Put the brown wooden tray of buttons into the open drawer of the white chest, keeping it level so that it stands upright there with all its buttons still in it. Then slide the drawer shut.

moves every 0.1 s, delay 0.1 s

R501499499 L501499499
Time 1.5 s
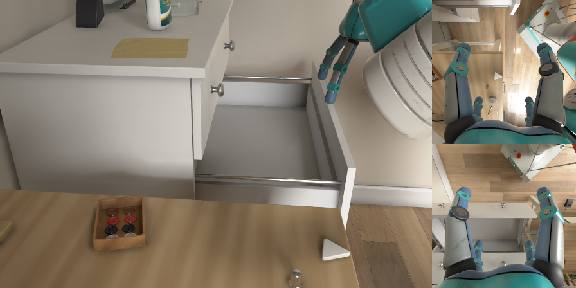C528 R609556485500600499422500437126t500427623i572500623m500572623r428500623e676517511 L557557409500600500578500563126t500573623i573500623m500427623r427500623e549530341

Lt500503499i503500499m500497499r497500499
Lt500512494i512500494m500488494r488500494
R500498500 Lt500523485i523500485m500477485r477500485
Lt500527480i528500479m500472479r472500479
Lt500521482i523500480m500477480r477500480
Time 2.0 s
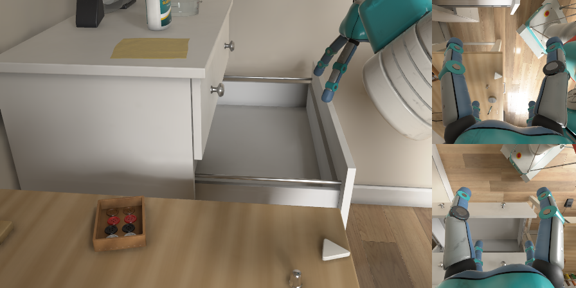C528 R609556485500600499422500437126t500427623i572500623m500572623r428500623e676517511 L557557409500600500578500563126t500589614i587500615m500413615r413500615e549530341

hold
Lt500505494
hold
Lt500501499i500500501m500500501r500500501
L495500499501500500500t500492507i490500509m500510509r510500509
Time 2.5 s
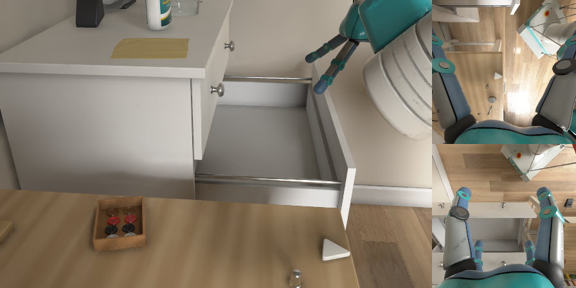C528 R609556485501600499422500437126t500427623i572500623m500572623r428500623e676517511 L557557409500600500578500563126t500605599i604500600m500396600r396500600e549530341

L486503498503499500500t500488510i487500511m500513511r513500511
L473508497505498500500i487500510m500513510r513500510
L462512495506497500500t500496502i488500508m500512508r512500508
L455515494508496500500i495500503m500505503r504500503
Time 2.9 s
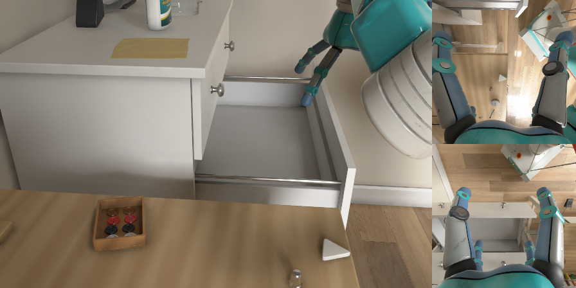C528 R609556485501600499422500437126t500427623i572500623m500572623r428500623e676517511 L549560408500600505576497565126t500590614i591500612m500409612r409500612e549533339

L451516494509496501500t500503496i497500502m500503502r502500501
L449516494509496501500t500495502i497500502m500503502r503500502
L448516494509496501500t500492505
L449517494509496500500t500493505
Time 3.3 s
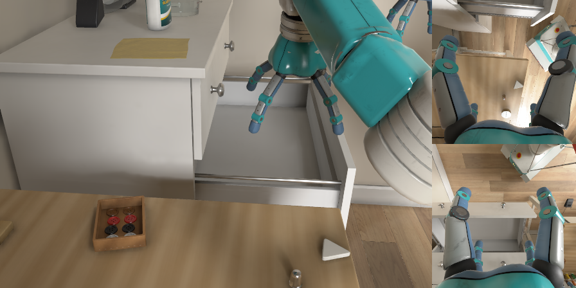C528 R609556485500600499422500437126t500427623i572500623m500572623r428500623e676517511 L527567406499598517572489568126t500590612i586500615m500414615r414500615e549542333

L449517494509496500500t500495504
L449516494509496501500t500498502i493500504m500507504r507500504
L449516495509496501500t500489505i480500508m500520508r520500508
L449516495509496501500t500500501i501500500m500499500r499500500
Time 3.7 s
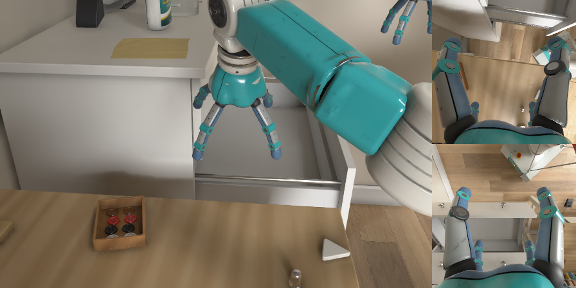C528 R609556485500600499422500437126t500427623i572500623m500572623r428500623e676517511 L505575404498595530568480570126t500584616i582500617m500418617r418500618e549544332

L448516494509495501500t500501499
L449516494509495501500i510500495m500490495
L448515493509496501500
L450514494509496501500
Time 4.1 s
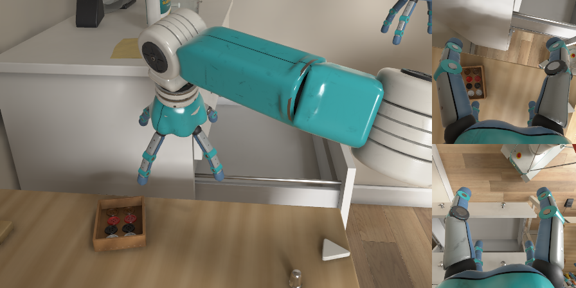C528 R609556485500600499422500437126t500427623i572500623m500572623r428500623e676517511 L482582402495591542564471571126t500583616i583500617m500417617r417500617e546541338

L453513494508496501500
L462510495506497501500
L473506497505498501500
L485502498
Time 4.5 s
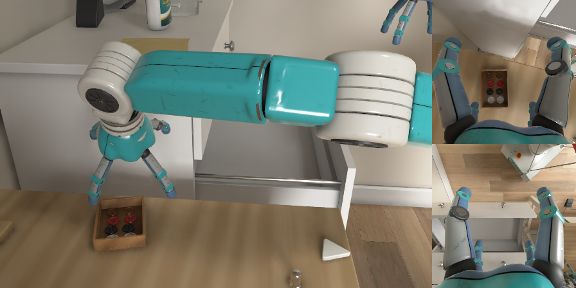C528 R609556485500600499422500437126t500427623i572500623m500572623r428500623e676517511 L464589401493586551561464570126t500584616i583500616m500417616r416500617e539541353

L495500498501499501500
hold
hold
R501499499
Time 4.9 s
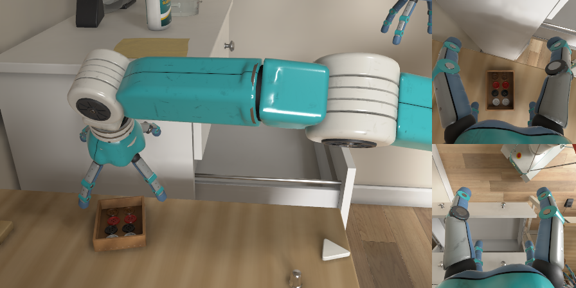C528 R609556485501600499422500437126t500427623i572500623m500572623r428500623e676517511 L461589400491585552561463570126t500584616i583500616m500417616r416500617e537543357

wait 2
L501497499
hold
L501497499
hold
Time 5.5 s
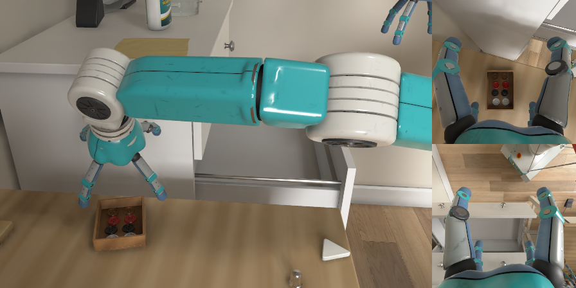C528 R609556485501600499422500437126t500427623i572500623m500572623r428500623e676517511 L462589400491585552561463570126t500584616i583500616m500417616r416500617e537543357

L500498499
L499500499
L497505501
L496510503
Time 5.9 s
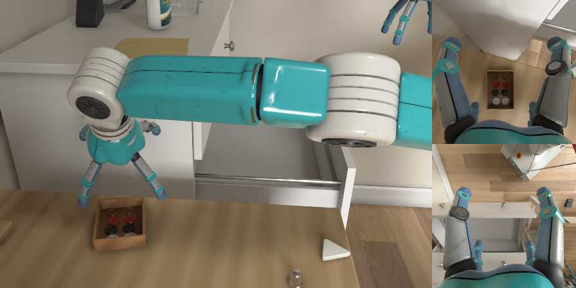C528 R609556485501600499422500437126t500427623i572500623m500572623r428500623e676517511 L461589400491585552560463570126t500584616i583500616m500417616r416500617e537543357

L494517504500501500500
L493522503
L495522502
L498518501
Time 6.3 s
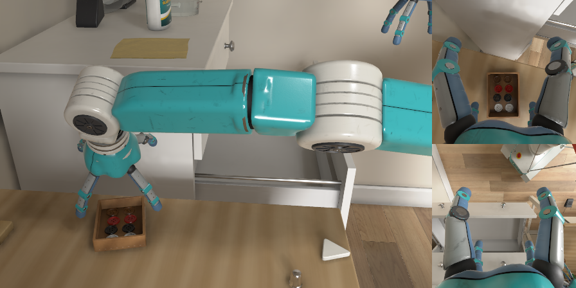C528 R609556485501600499422500437126t500427623i572500623m500572623r428500623e676517511 L459597401492585552561463570126t500584616i583500616m500417616r416500617e535547362

L500513500
L501509499
L501504499
hold
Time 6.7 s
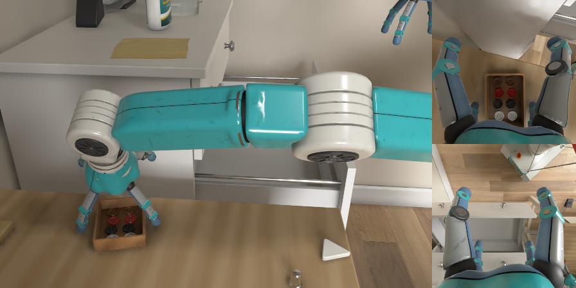C528 R609556485501600499422500437126t500427623i572500623m500572623r428500623e676517511 L458604402492585552561463570126t500584616i583500616m500417616r416500617e534550362

hold
Lt500501500i501500500m500499500r503500501
Lt500492505i492500505m500508505r513500506
Lt500489507i489500507m500511507r515500506
Lt500488506i488500506m500512506
Lt500491503i489500503m500511503r509500502
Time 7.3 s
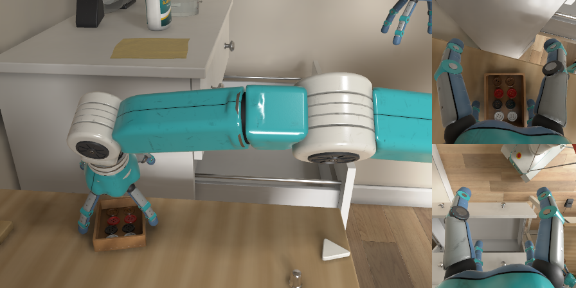C528 R609556485501600499422500437126t500427623i572500623m500572623r428500623e676517511 L458604402492585552561463570126t500578620i579500620m500421619r425500621e534550362

Lt500493502i489500502m500511502r514500501
Lt500495501i487500501m500513501r513500501
Lt500496500i487500500m500513500r512500500
Lt500495500i488500500m500499500r498500500
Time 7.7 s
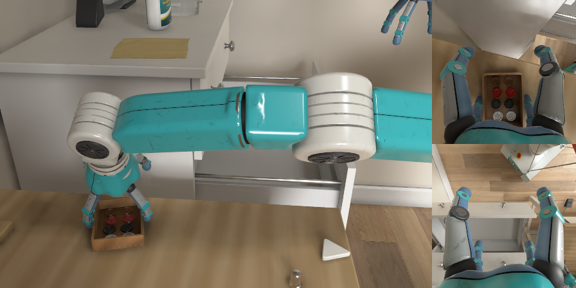C528 R609556485501600499422500437126t500427623i572500623m500572623r428500623e676517511 L458604402492585552561463570121t500568624i565500623m500434623r438500623e534550362

Lt500491499i491500499r498500500
Lt500490500i495500500m500498501
Lt500491499i497500500
Lt500495500m500502500r502500500
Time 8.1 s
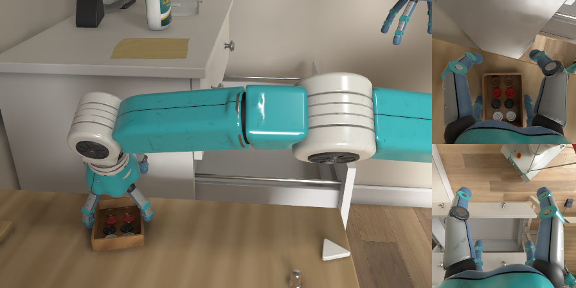C528 R609556485501600499422500437126t500427623i572500623m500572623r428500623e676517511 L458604402492585552561463570113t500559623i553500623m500433623r436500623e534550362

Lt500501501i492500500m500509502r509500502
Lt500497502i484500500m500518503r517500502
Lt500491501i478500497m500525502r525500501
Li482500498r524500501
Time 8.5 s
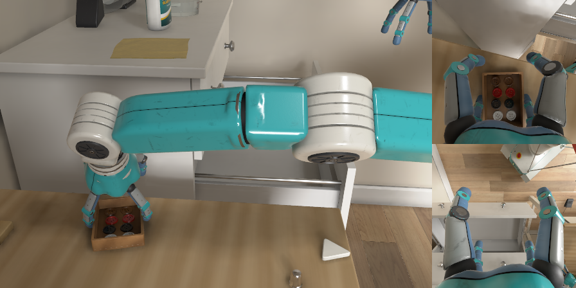C528 R609556485501600499422500437126t500427623i572500623m500572623r428500623e676517511 L458604402492585552561463570107t500555624i546500623m500435623r439500623e534550362

Li489500498m500524502
Li496500500
Li499500500
hold
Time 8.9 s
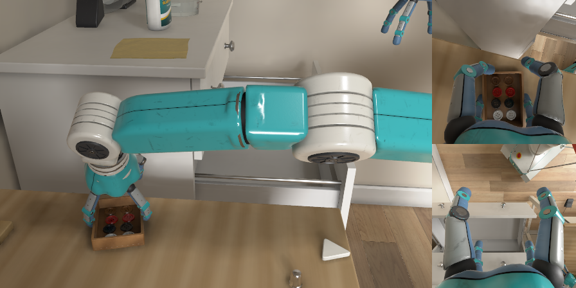C528 R609556485501600499422500437126t500427623i572500623m500572623r428500623e676517511 L458604402492585552561463570096t500546624i529500621m500436624r440500624e534550362

hold
Lt500509499i522500502m500513499r510500499
Lt500506499m500516499r511500499
Lt500504499m500518498r513500499
L501495500m500520499r516500500
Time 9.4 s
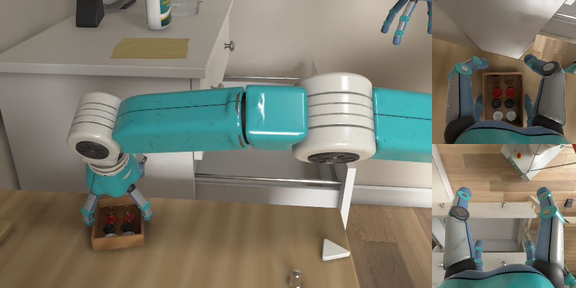C528 R609556485501600499422500437126t500427623i572500623m500572623r428500623e676517511 L458604402492585552561463570101t500552624i546500624m500437622r438500622e534550362

L501489500m500521500r519500501
L500481499m500523500r522500501
L500476499m500524500r524500500
L501477500m500526500r526500500
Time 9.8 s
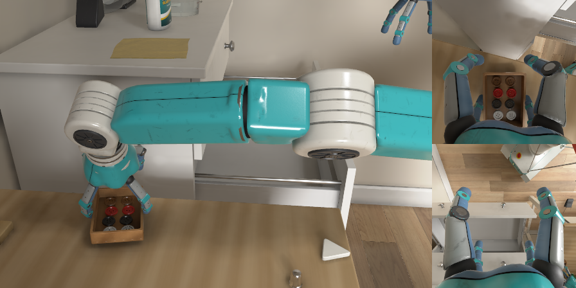C528 R609556485501600499422500437126t500427623i572500623m500572623r428500623e676517511 L458599402492585552561463570098t500551623i551500623m500439621r437500621e534549362

L501482499m500528500r528500500
L501488499m500530500r530500500
Lm500531499r532500499
Lm500533499r534500499
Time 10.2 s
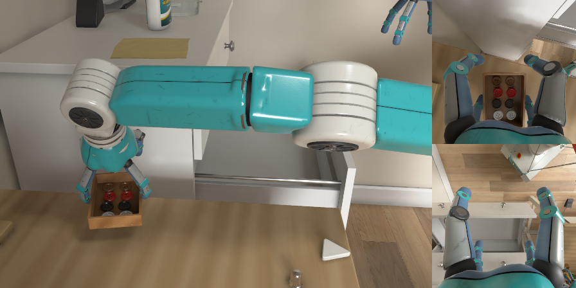C528 R609556485501600499422500437126t500427623i572500623m500572623r428500623e676517511 L458593402492585552561463570098t500551623i551500623m500439621r438500621e535547363

Lm500535498r536500498
Lm500537498r538500498
Lm500538498r540500497
Lm500540497r542500496
Lm500541497r544500496
Lm500543496r545500495
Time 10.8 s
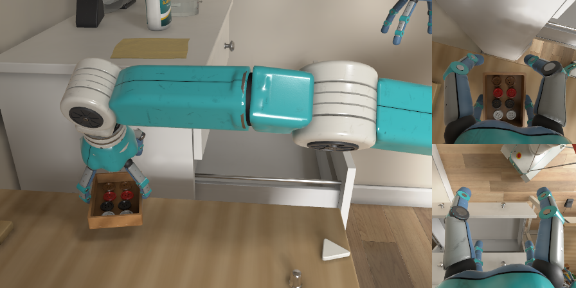C528 R609556485501600499422500437126t500427623i572500623m500572623r428500623e676517511 L458593402492585552561463570098t500551623i551500623m500440622r438500621e535547363

Lm500545495r547500494
Lm500547494r548500493
Lm500548493
hold
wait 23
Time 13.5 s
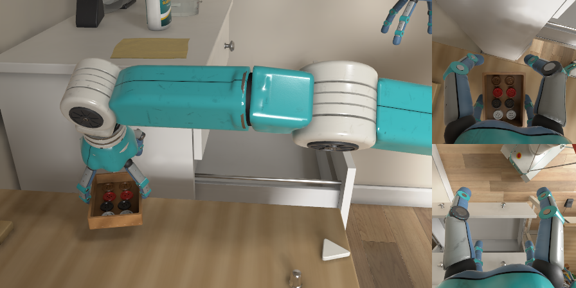C528 R609556485501600499422500437126t500427623i572500623m500572623r428500623e676517511 L458593402492585552561463570099t500551623i551500623m500439622r439500622e535547363

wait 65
L510499501500501500500
L521499504
L533499506500501500500
L541500509500502499500
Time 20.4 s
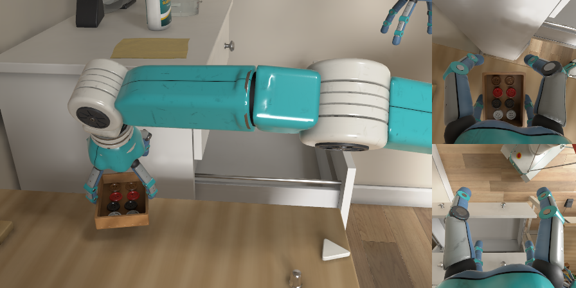C528 R609557485501600499422500437126t500427623i572500623m500572623r428500623e676517511 L462593403493585552562463569099t500551623i551500623m500439622r439500622e537544357

L548501512499503499500
L552500515499503500500
L555499517499503500500
L554499519
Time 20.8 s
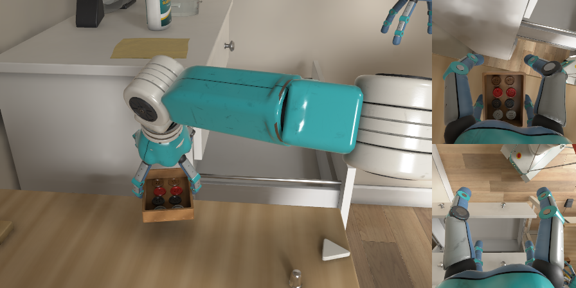C528 R609557485501600499422500437126t500427623i572500623m500572623r428500623e676517511 L481593407494585552564463568099t500551623i551500623m500439622r439500622e545543339

L553500521499503499500
L552500523499503499500
L550500526499503500500
L547499529499503500500
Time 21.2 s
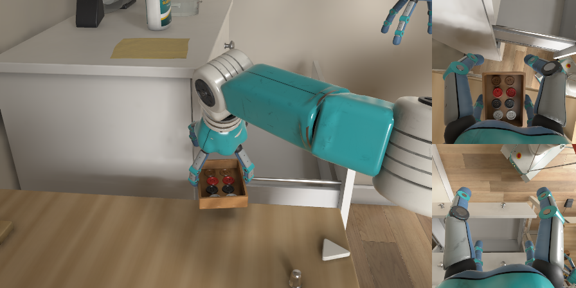C528 R609556485501600499422500437126t500427623i572500623m500572623r428500623e676517511 L504594416496586551566464566099t500551623i551500623m500439622r439500622e550545331

L544499534499504500500
L541499538499504499500
L535499542498504499500
L529499546498503500500e485480540
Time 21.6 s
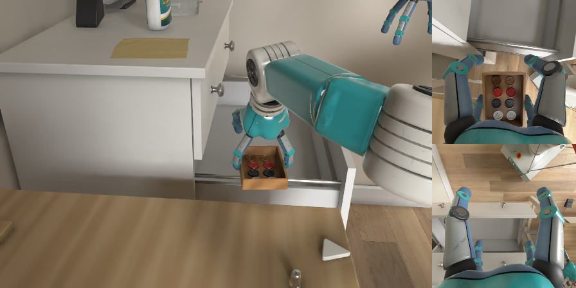C528 R609556485501600499422500437126t500427623i572500623m500572623r428500623e676517511 L523594431499587550569465563099t500551623i551500623m500439622r439500622e547543335

L522499550499503500500
L514497551499504501500
L508499552499503500500
L504498554499503500500
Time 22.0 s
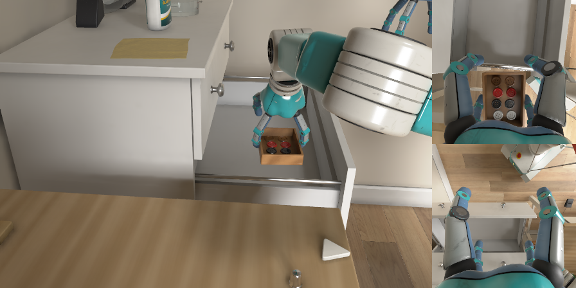C528 R610556485500600499422500437126t500427623i572500623m500572623r428500623e676517511 L533595452501588547572467560099t500551623i551500623m500439622r439500622e541534355

L503499555499503500500
L502500555500503500500
L502507553500503501500e502502556
L502517548499503501500e504507553
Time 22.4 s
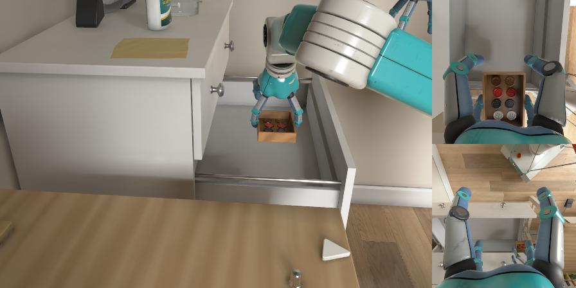C528 R609556485501600499422500437126t500427623i572500623m500572623r428500623e676517511 L534595476504589546575467557099t500551623i551500623m500439622r439500622e539532380

L502530538
L501542526
L500550514
L500552505
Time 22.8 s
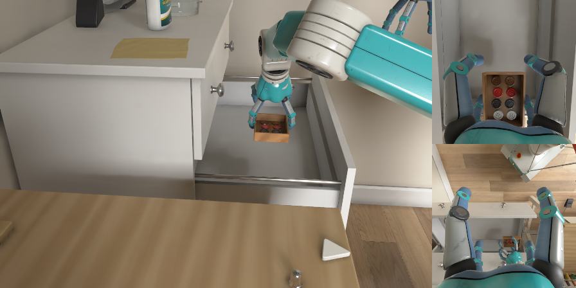C528 R609557485501600499422500437126t500427623i572500623m500572623r428500623e676517511 L535608493505589545577468556099t500551623i551500623m500439622r439500622e540538399

L500553500
L500554499e499526514
L499550500
L500545500
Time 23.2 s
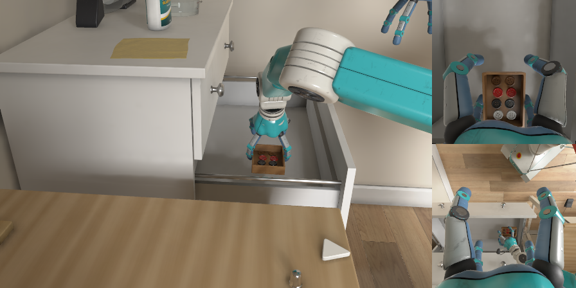C528 R609556485501600499422500437126t500427623i572500623m500572623r428500623e676517511 L535632494505589545576468556099t500551623i551500623m500439622r439500622e539549406

L500535499
L500524499
L500515500
L501511500
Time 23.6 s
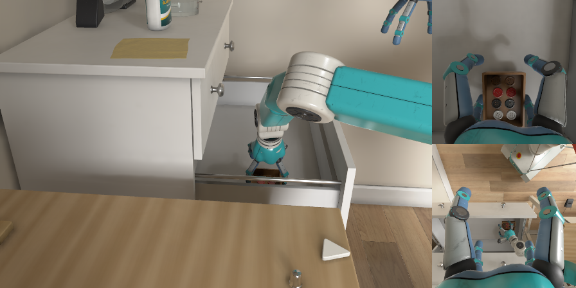C528 R609556485501600499422500437126t500427623i572500623m500572623r428500623e676517511 L535649494505589545576467556099t500551623i551500623m500439622r439500622e539559409

L501506499
L500501499
hold
hold
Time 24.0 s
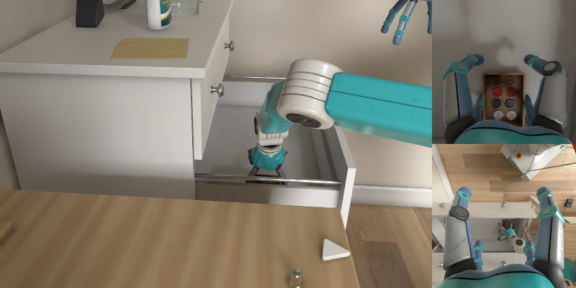C528 R609556485501600499422500437126t500427623i572500623m500572623r428500623e676517511 L535652494505589545576467556099t500551623i551500623m500439622r439500622e539562410

L501498500
hold
hold
hold
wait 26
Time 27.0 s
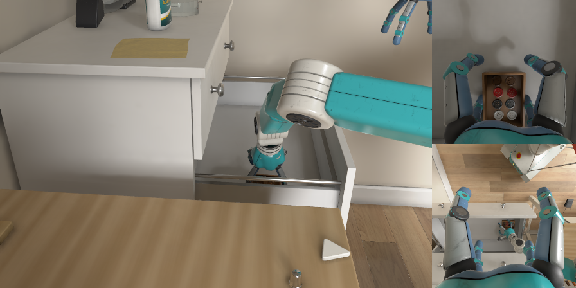C528 R609556485501600499422500437126t500427623i572500623m500572623r428500623e676517511 L535652494505589545576467556099t500551623i551500623m500439622r439500622e539562410

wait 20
Lt500504500i506500500m500544496r544500496
Lt500514500i515500500m500537501r536500501
Lt500519500i522500499m500527507r527500507
Lt500526495i526500494m500514507r514500507
